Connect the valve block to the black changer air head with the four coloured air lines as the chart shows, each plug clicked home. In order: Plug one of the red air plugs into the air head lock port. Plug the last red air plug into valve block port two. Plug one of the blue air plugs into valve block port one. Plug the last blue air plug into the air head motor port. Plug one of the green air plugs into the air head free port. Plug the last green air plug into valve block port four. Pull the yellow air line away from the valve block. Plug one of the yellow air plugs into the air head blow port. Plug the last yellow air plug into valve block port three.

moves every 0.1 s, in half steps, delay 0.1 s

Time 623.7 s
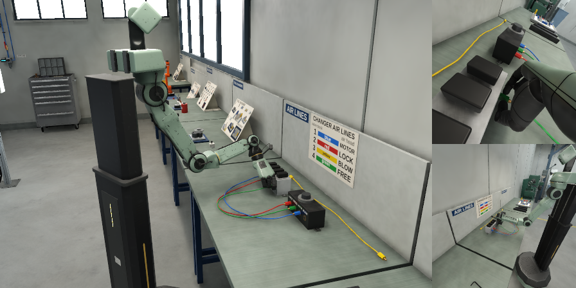C519 R569704670520597511525506403008t522536628i524573632m508554575r486552567e472656649

R498482500t500502500m500498509r500499506
R495462497m500500508r500499507
R491438492497496497500m500501506r500499506
R491422486491490494500t500498501i499503500m500501504r500499505
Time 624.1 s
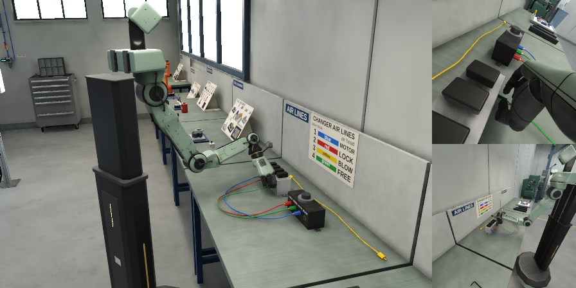C519 R569700669521597511525506403006t522538628i524575631m508552585r487550574e472656649

R493416476486482491500t500497501r500499503
R495416466482476488500t500498500m500500501
R500422463483474486500t500496500i500503500
R508436463484472486500t500498500i500501500
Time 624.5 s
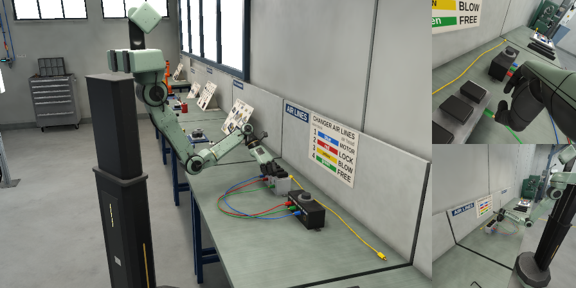C519 R568682664527596505537495407010t522536629i523577631m508553589r487548579e467658647

R524456462486470491500t500496500i500504499
R540482464489468496500t500499500i500501499
R560512466494466501500t500497500i499503500
R575536467497466505500
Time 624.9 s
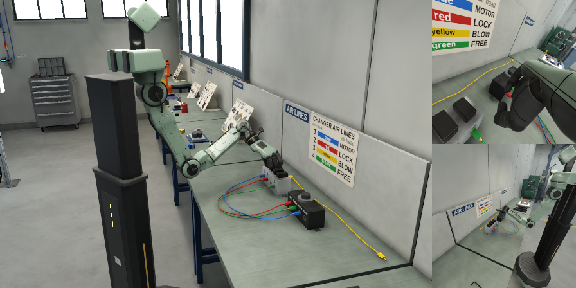C519 R573671656532595503556483419015t522533629i523580630m508552589r487548579e464660642

R580552470498466508500
R583558475498468510500
R583562475498470510500
R581560474496470509500
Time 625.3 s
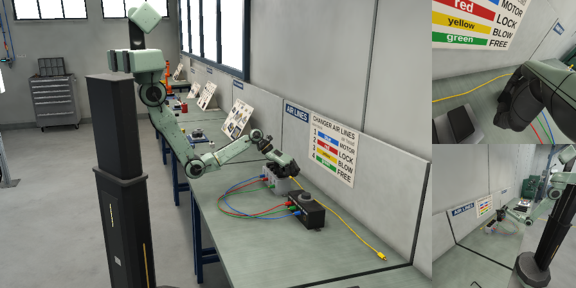C519 R590682650524597507576486437017t522531629i523582631m508553589r487548579e472658638

R579560476496470509500
R576556477496472507500
R568550480496474507500
R561546480497476505500
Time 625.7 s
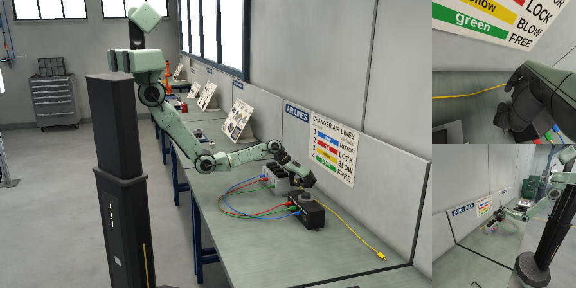C519 R607695645514599508589491456017t522531629i523582631m508553589r487548579e486651635

R550538484497482503500
R537528487497486503500
R522516492498490502500
hold
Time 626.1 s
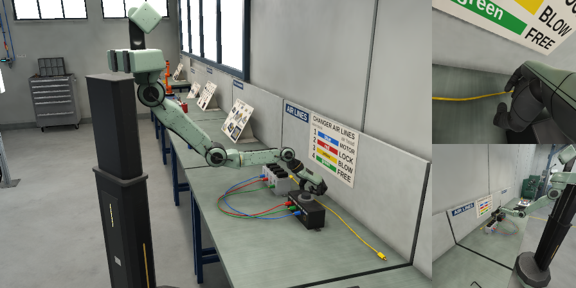C519 R618703642507600507595495470017t522531629i523582631m508553589r487548579e499641633

hold
R500502502
R509510508
R515522515
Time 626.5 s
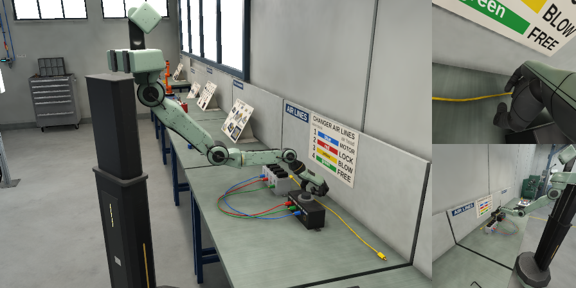C519 R619704642507600507596495471017t522531629i523582631m508553589r487548579e500640633

R520532523
R520538523500502498500
R511534515
R503528505
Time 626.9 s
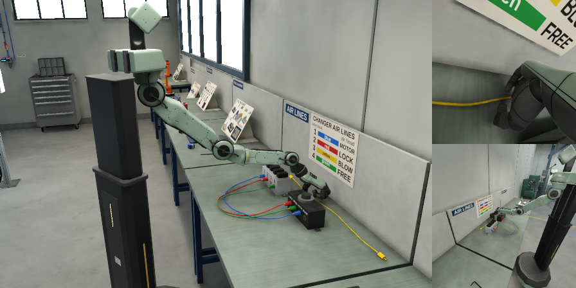C519 R623711646507599507596495471017t522531629i523582631m508553589r487548579e506633635

R500516500
hold
hold
Rt500500501i500498500
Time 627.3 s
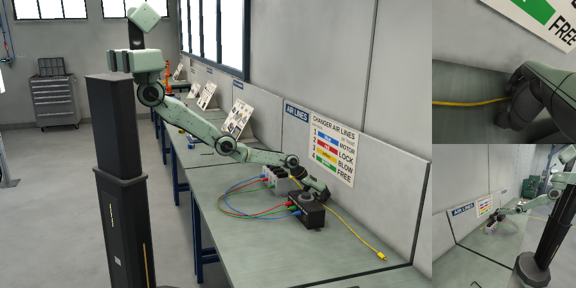C519 R624714647508599507595494471017t522532628i523582631m508553589r487548579e509630636

R498508500t500504501i501495500
Ri501494500
Ri501494500
Ri500495500
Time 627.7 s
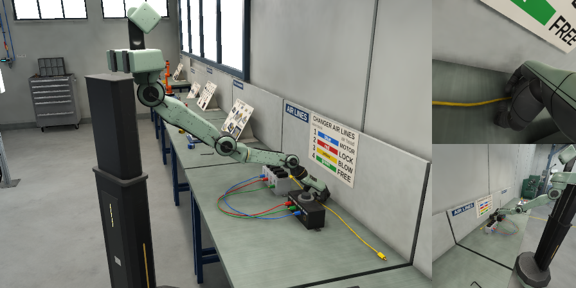C519 R624714647508599507595494471013t522533628i523578631m508553589r487548579e509630636

Rt500502501i500495500
Rt500502501i500495500
Rt501503501i501494500
Rt501503501i501494500
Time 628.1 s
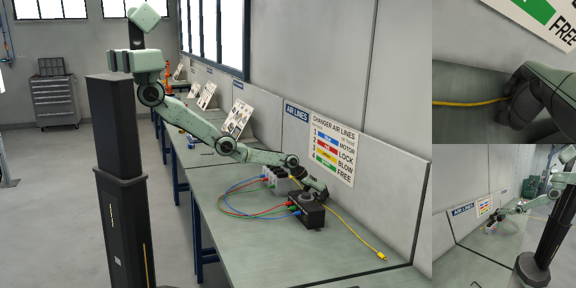C519 R624714647508599507595494471007t522536628i524572631m508553589r487548579e509630636

Rt500504501i501494500
Ri501494500
Rt500504501
Rt500504500
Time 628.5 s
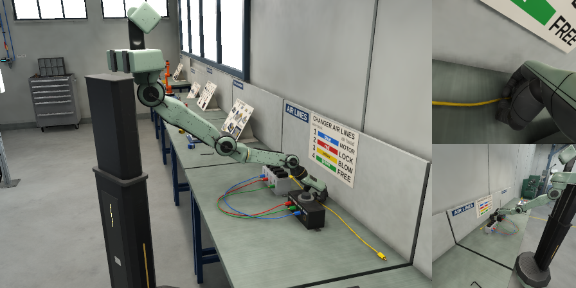C519 R624714647508599507595494471000t522540628i525564631m508553589r487548579e509630636

Rt500504500i500496498
Rt500505500
hold
Rt500505500
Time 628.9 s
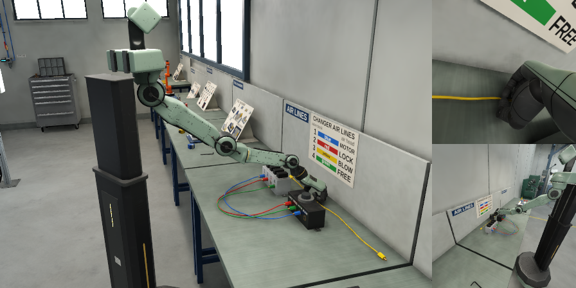C519 R624714647508599507595494471000t522543628i525562631m508553589r487548579e509630636

Rt500506497i501493496m500500499r500500499
Rt502513493i503487491m500500496r500500497
Rt503520488i505481486r500500496
Rm500500496
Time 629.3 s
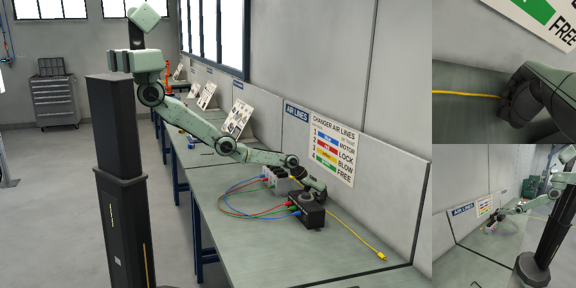C519 R624714647508599507595494471000t523544628i525562631m508553588r487548578e509630636

Rm500500496r500500497
Rm500500496r500500497
Rm500500496r500500497
Rm500500496r500501497
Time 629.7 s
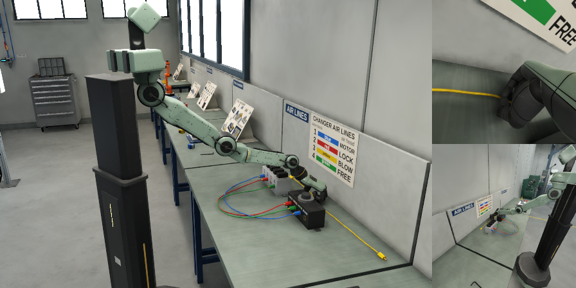C519 R624714647508599507595494471000t523545628i525561630m509553582r487548574e509630636

R498506498r500501497
R497492497m500500497r500501497
R493472496m500501497r500501497
R490454498500498498500i504481486
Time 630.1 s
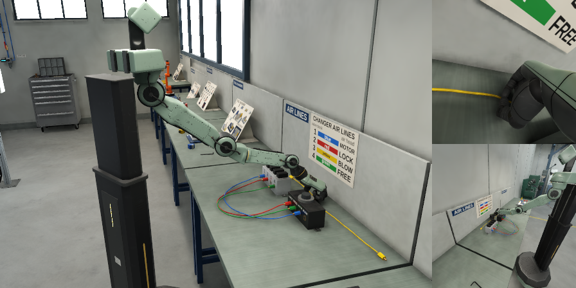C519 R623713647508599507595494471000t523545628i525561631m509553578r487549570e508632636

R484444497498496498500r500501498
R482442496499496496500r500502499
R490430498498494491500i504481486
R496412499493490486500t502520488
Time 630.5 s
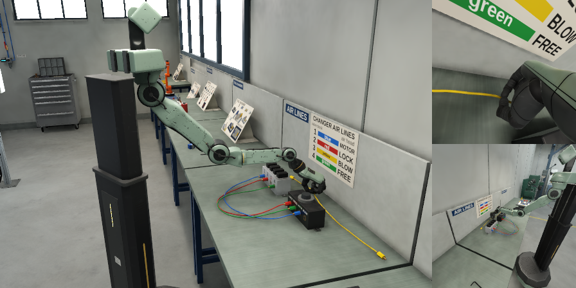C519 R621702646511599507596492473000t523545629i526561631m509554576r487551568e500640634

R500398500492488480500
R500394502494486478500
R502394500494484478500
R504392501494484478500
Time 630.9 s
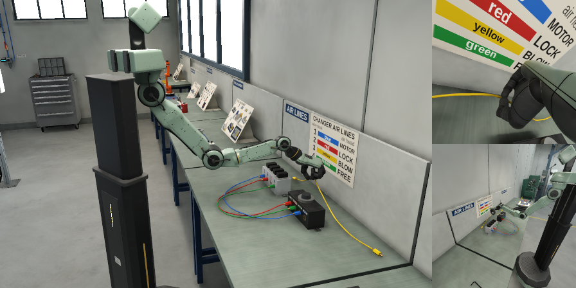C519 R621681646524597504596477482000t523545629i525561631m509554576r487552568e493646633

R502396500496486479500
R502394500496486479500
R502398500496488481500
R502404500497488483500
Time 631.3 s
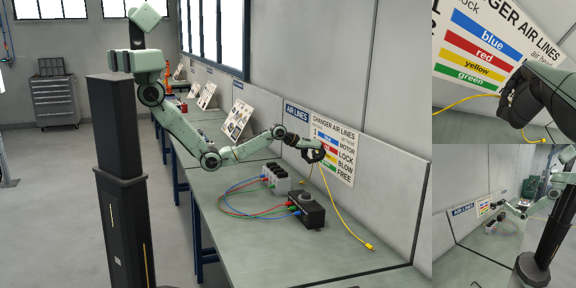C519 R622660646538593504592463492000t523545629i525561631m509554576r487552568e491647632

R502410500497488487500
R500414500496490489500
R500420500496492491500
R500424500497492493500
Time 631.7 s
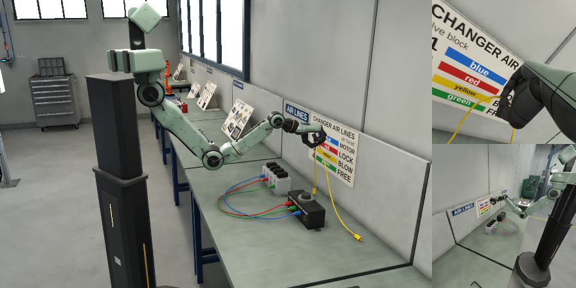C519 R623636646549587505587451502000t523545629i525561631m509554576r487552568e494645631

R500428500497492495500
R500430500497492495500
R500434500497492497500
R500434500497494497500
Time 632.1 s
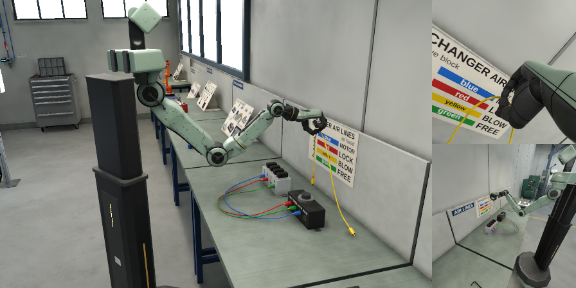C519 R623620646553585506584447509000t523545629i525561631m509554576r487552568e500640630

R500434500497494495500
R500434500497494495500
R500434500497494497500
R500436500497492497500
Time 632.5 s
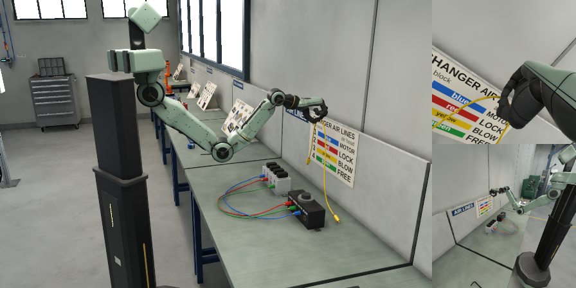C519 R623605646555583506582444514000t523545629i525561631m509554576r487552568e506634630

R500442500497494497500
R500452500498496498500
R500470502498496498500
R500488500
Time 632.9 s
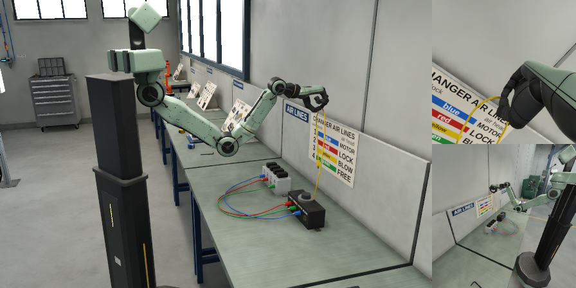C519 R623592646557582507580443519000t523545629i525561631m509554576r487552568e512628629

hold
hold
hold
hold
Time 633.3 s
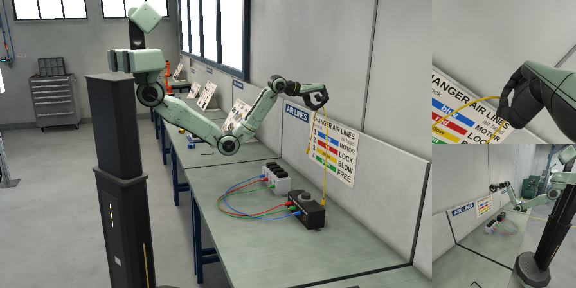C519 R623591646557582507579443521000t523545629i525561631m509554576r487552568e512627629

R495482505500498500500
R490462510498496500500
R486444516496494499500
R483436521496492499500
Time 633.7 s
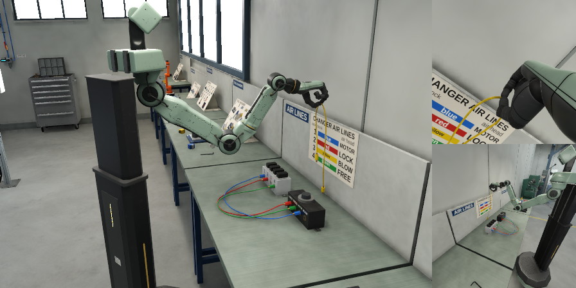C519 R623588647557582507579443521000t523545629i525561631m509554576r487552568e514625629

R483430523498490500500
R480430524498490502500
R473432529496488501500
R465438540496484499500
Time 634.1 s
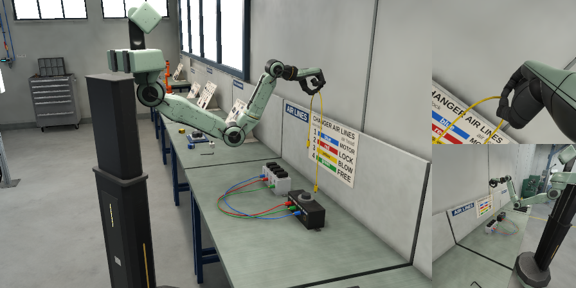C519 R618572652557582509577443529000t523545629i525561631m509554576r487552568e519616631

R452450551496480499500
R442464563496476499500
R434480572496472499500
R429494575498470502500
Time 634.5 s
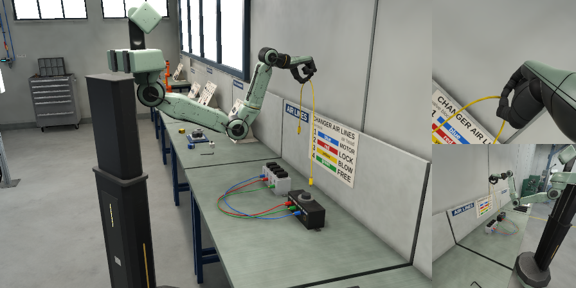C519 R608561663556582515571444541000t523545629i525561631m509554576r487552568e522610634

R428500577498470502500
R428500577498470500500t502520488
R428502577498470500500
R426502578498470502500
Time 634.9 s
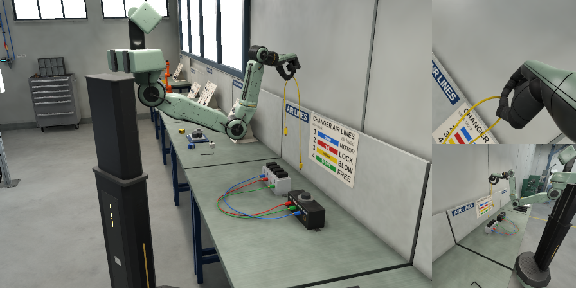C519 R592560680553581524560444557000t523545629i525561631m509554576r487552568e521611640

R426500578498470502500
R428500577498470500500
R428502577500470500500
R428502579500470502500
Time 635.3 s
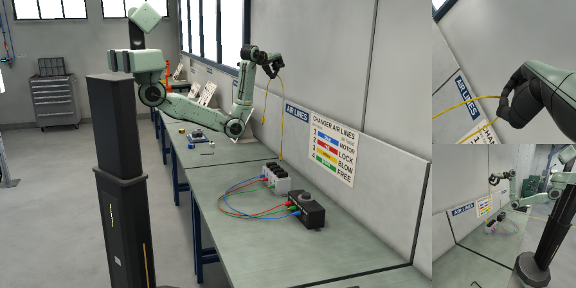C519 R575560697547582534545445570000t523545629i525561631m509554576r487552568e518612648

R428502579498470502500
R430504579498470500500
R432508582498470500500
R435514582496472499500t502520488
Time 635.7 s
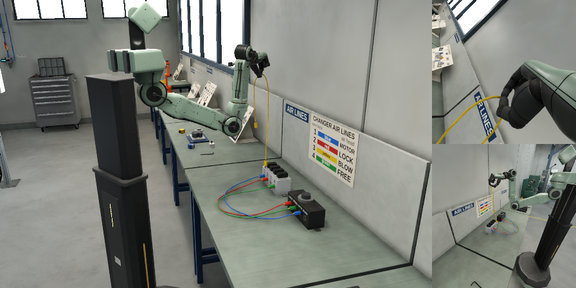C519 R558561714539582542528446580000t523545629i525561631m509554576r487552568e515613658

R439520583496474499500
R443526586494474501500
R449536587492476500500
R457546587490480500500
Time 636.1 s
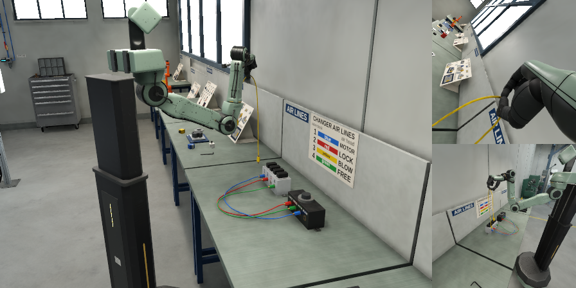C519 R544565733531584545511450586000t523545629i525561631m509554576r487552568e509614669

R470558584488484499500
R479566579488488499500
R483576570488490499500
R486586554488494498500
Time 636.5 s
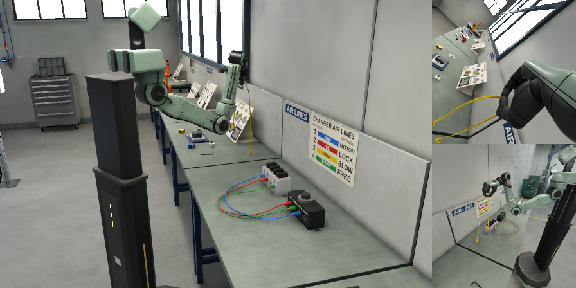C519 R536578751525588541499458591000t523545629i525561631m509554576r487552568e500618679

R489594524490498498500
R490598492492502498500
R490594459496504499500
R491588439500506500500
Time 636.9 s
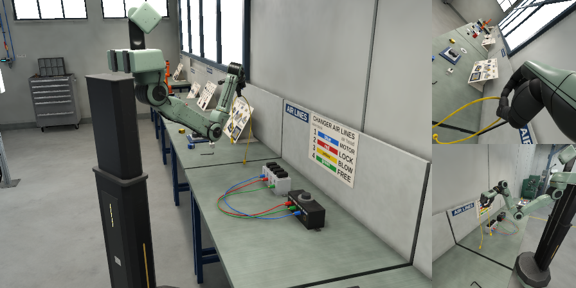C519 R533599758526590534496466594000t523545629i525561631m509554576r487552568e490629678

R492582433500508500500
R492582433500508502500
R492584433498506502500
R492582431498506502500
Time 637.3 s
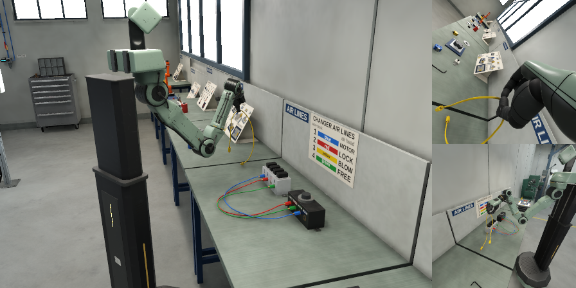C519 R531618743527590533502465594000t523545629i525561631m509554576r487552568e481645665

R490580430498508502500
R491580428495508503500
R491578427495506505500
R491576427495506505500
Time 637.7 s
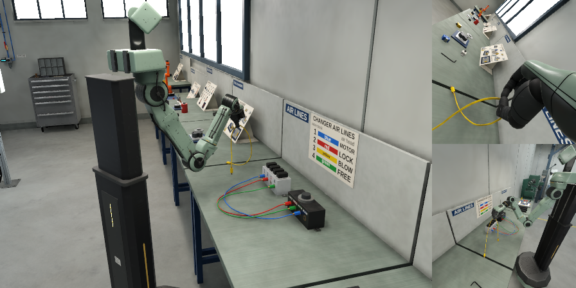C519 R530636727528591530507467594000t523545629i525561631m509554576r487552568e469657650

R491576427495508505500
R491574427493506505500
R491572425492506507500
R491572425492506509500i504480485
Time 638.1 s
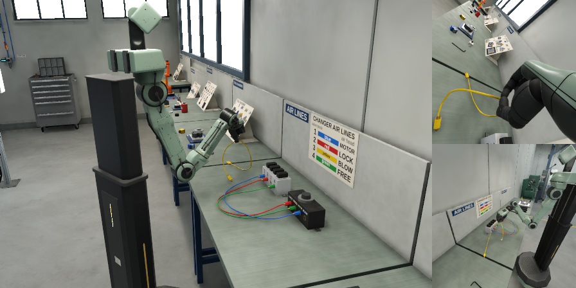C519 R528653711526593525513471595000t523545629i525561631m509554576r487552568e456664638

R492572423490506510500
R490570422490506510500
R490570420490506510500
R490568420490508510500t502521488i504480485
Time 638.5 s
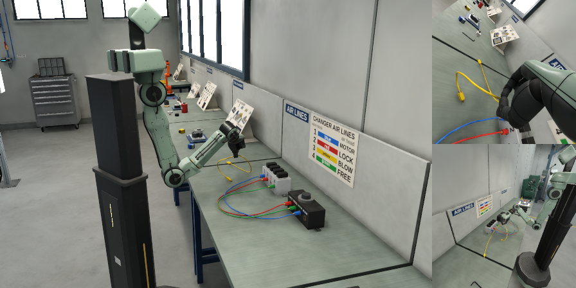C519 R527667695521596520518476595000t523545629i526561631m509554576r487552568e445666630

R490568422490508510500
R490568420490506510500
R492568421491506512500
R492568421491508512500
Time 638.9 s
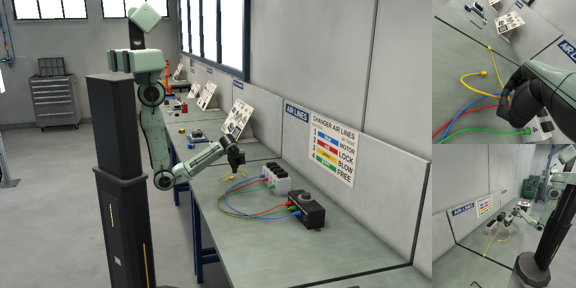C519 R524684675514598512525485596000t523545629i525561632m509554576r487552568e436667626

R492568421490508510500
R490568420490508510500
R491564425492508510500
R492556433492506510500
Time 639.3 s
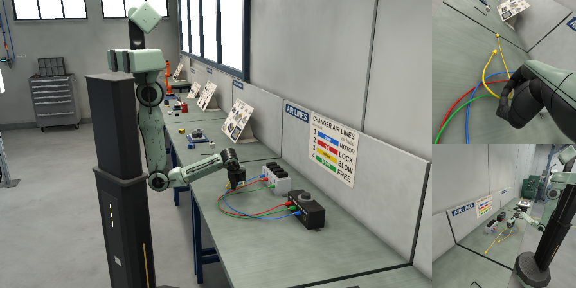C519 R522698659507600506531492595000t523545629i525561632m509554576r487552568e431668625

R494542450492504509500
R497528467495504505500
R499514484t502514491i503487489m500500503r500499502
Rt500502497i500502496m499499507r500497507
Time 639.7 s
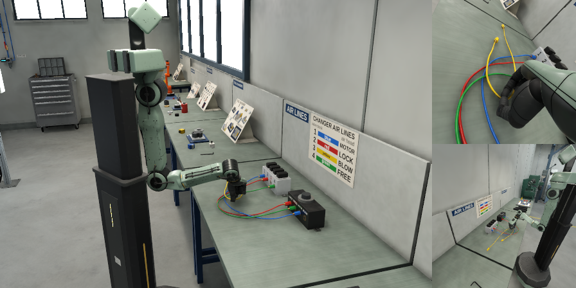C519 R521709646500600502535498594000t523545629i525561632m509554576r487552568e431668625

Rt499493499i498512499m499497510r500498508
Rt499491500i498514499m500499506r500499507
Ri498512501r500499506
Rt500496501i499505501m500500503
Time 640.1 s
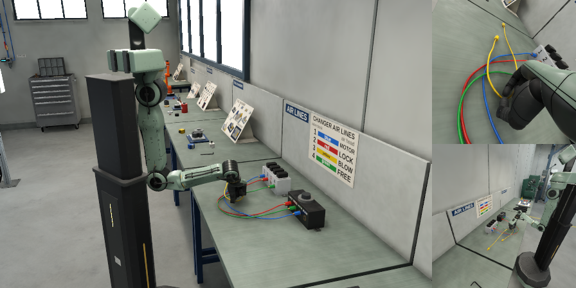C519 R521710644500600501536499593001t522541628i524571630m508551585r487549575e431668625

Ri500500501m500501505r500499503
Ri500499500
Rm500501502
hold
